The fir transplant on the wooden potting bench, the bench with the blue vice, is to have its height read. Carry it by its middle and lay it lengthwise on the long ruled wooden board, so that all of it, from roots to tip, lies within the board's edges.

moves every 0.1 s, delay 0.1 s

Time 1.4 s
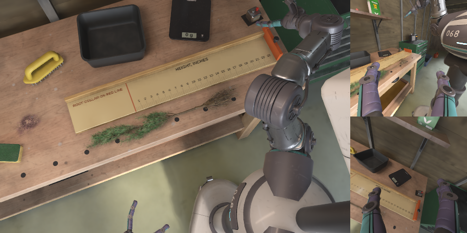C572 R560671376454550573566464566083t500450596i508549597m492549597e546641302 L485715251556509583583506444083t500550596i508451597m492451597e496677190

hold
Rt500498499i500502499m500502499
Rt500491495i500509495m500509495
Rt500483489i500517489m500517489
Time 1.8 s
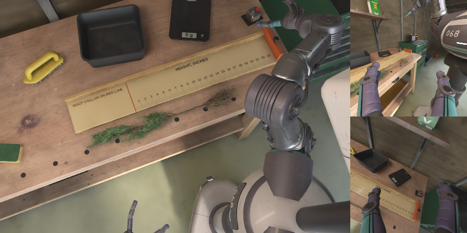C572 R560671376454550573566464566083t500449596i508550596m492550596e546641302 L485715251556509583583506444083t500550596i508451597m492451597e496677190

Rt500481485i500520485m500520485
Rt500485487i500516487m500516487
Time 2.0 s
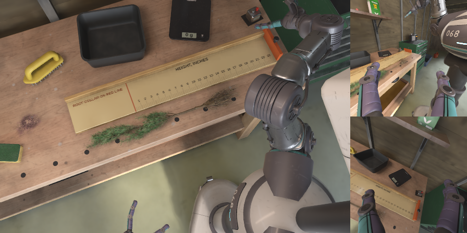C572 R560671376454550573566463566083t500438589i508560590m492560590e546641302 L485715251556509583583506444083t500550596i508451597m492451597e496677190

hold
hold
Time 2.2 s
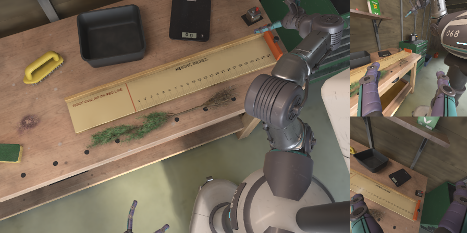C572 R560671376454550573566463566083t500429581i508569584m492569584e546641302 L485715251556509583583506444083t500550596i508451597m492451597e496677190

hold
Ri500501500m500501500
R496503498499498499500t500503503i500495504m500495504
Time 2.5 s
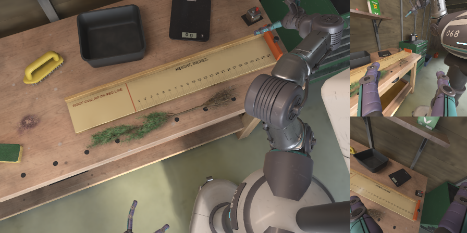C572 R560671376454550573566463566083t500427579i508572581m492572581e546641302 L485715251556509583583506444083t500550596i508451597m492451597e496677190

R492507495498496498500t500507506i500491507m500491507
R485512492497494496500t500510509i500490507m500490507
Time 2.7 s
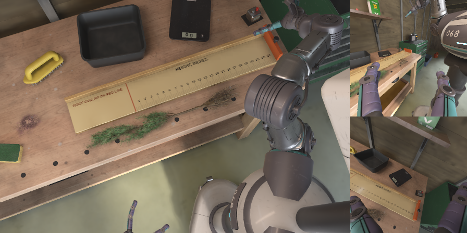C572 R559672376453551572565463567083t500427579i508571582m492571582e545641301 L485715251556509583583506444083t500550596i508451597m492451597e496677190

R478517489495491494500i500494503m500494503
R471522486494489494500t500502501i500498500m500498500
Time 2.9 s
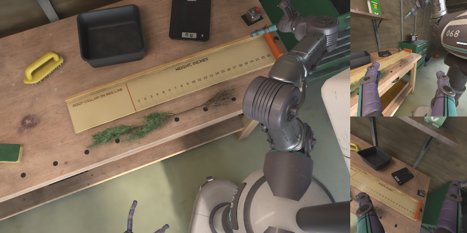C572 R556674374452554569561463571083t500436588i508563589m492563589e544642300 L485715251556509583583506444083t500550596i508451597m492451597e496677190

R467527483494489494500
R465529482494489493500t500489489i500497501m500497501e478515489
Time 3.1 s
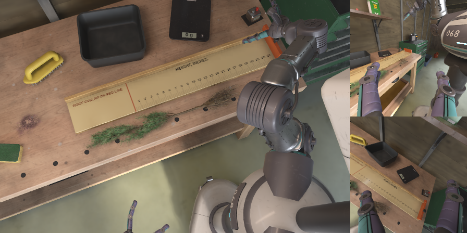C572 R550679371449559563553464577083t500438589i508560591m492560591e541643299 L485715251556509583583506444083t500550596i508451597m492451597e496677190

R464530481494489493500t500504502i500496502m500496502e477517489
R463531481494489494500t500514508i500490505m500490505e479517488
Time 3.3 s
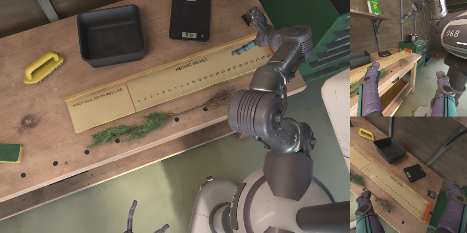C572 R542686366448564556544464582083t500436587i508560590m492560590e537646296 L485715251556509583583506444083t500550596i508451597m492451597e496677190

R463531481494489494500t500503503i500499501m500499501
R464531482494489493500t500501501i500501500m500501500
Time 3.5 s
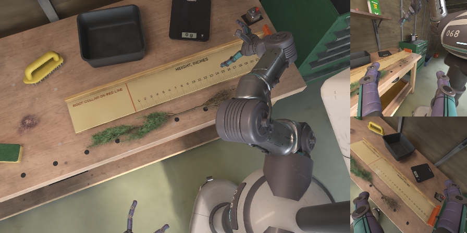C572 R534693362447569548535466587083t500440589i508556592m492556592e532650293 L485715251556509583583506444083t500550596i508451597m492451597e496677190

R464532483494489493500t500502501i500501500m500501500e493509489
R464533483494489494500t500502502i500501500m500501500e503498493
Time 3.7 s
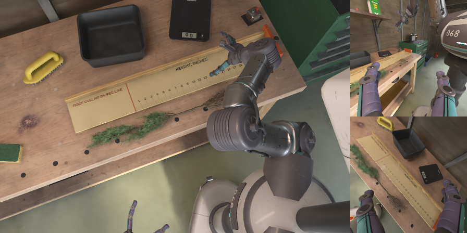C572 R526700358447574541526468591083t500440590i508556593m492556593e528654291 L485715251556509583583506444083t500550596i508451597m492451597e496677190

R465533482494489494500t500501501e505495498
R465533482494489493500e502497504
